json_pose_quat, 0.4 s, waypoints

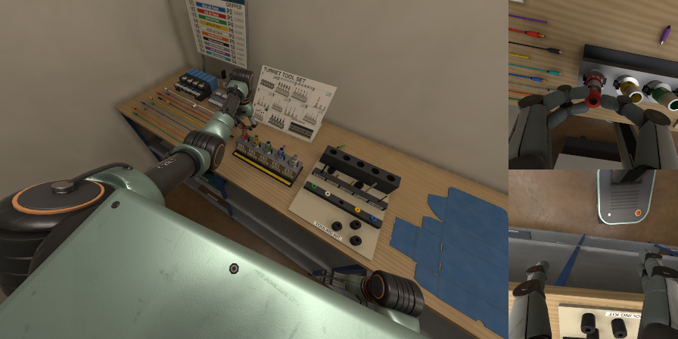R 226 -258 47, 1 0 -100, 1 100 0, 126, tips 0 -75 146, 12 74 147, -12 74 147. L 654 325 168, 0 3 -100, -5 -100 -3, 13, tips 0 17 130, 12 -13 130, -12 -13 131. Base. Head 24 57. Camera 117 29 737, 50 23 -84, 41 -91 0
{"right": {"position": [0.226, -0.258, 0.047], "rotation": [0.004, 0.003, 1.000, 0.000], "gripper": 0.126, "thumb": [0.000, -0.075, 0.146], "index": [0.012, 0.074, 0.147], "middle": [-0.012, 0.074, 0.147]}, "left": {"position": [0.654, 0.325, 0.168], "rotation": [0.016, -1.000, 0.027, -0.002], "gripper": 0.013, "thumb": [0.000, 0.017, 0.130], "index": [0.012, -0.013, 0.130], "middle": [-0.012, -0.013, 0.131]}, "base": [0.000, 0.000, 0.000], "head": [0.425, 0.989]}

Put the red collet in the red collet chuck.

{"left": {"position": [0.654, 0.326, 0.161], "rotation": [0.015, -1.000, 0.027, 0.000], "gripper": 0.000, "thumb": [0.000, 0.015, 0.129], "index": [0.012, -0.009, 0.128], "middle": [-0.012, -0.011, 0.131]}, "head": [0.423, 0.989]}
